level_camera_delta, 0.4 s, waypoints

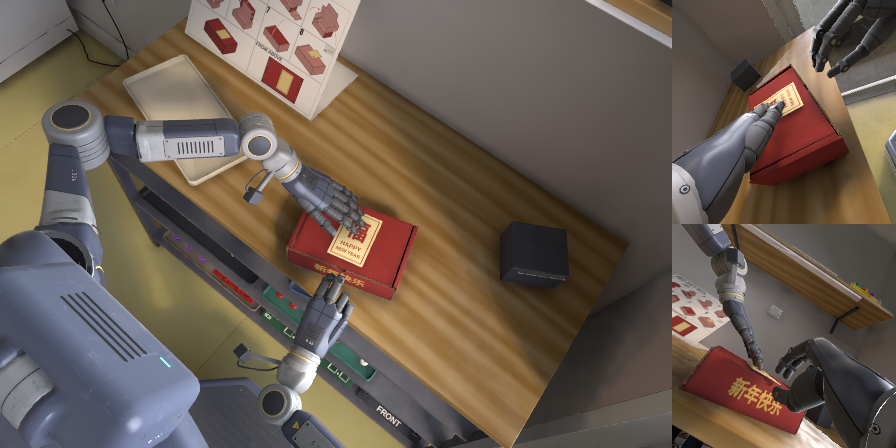R 69 985 351, 38 47 80, 23 -88 41, 18, tips 14 30 124, 24 63 125, 6 63 125, -10 40 66, -21 39 60. L 25 1013 511, 0 100 -6, -96 2 29, 30, tips 56 -104 75, 26 -143 97, 4 -154 101, -19 -144 99, -40 -123 85. Base. Camera 1889, 7 89 44, 100 -8 0

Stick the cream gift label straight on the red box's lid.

R498521506488479517501t500500500i500500500m500500499r500499499l500500499 L496509502500499508485t500499500i500500500m496516515r501502502 B500500500
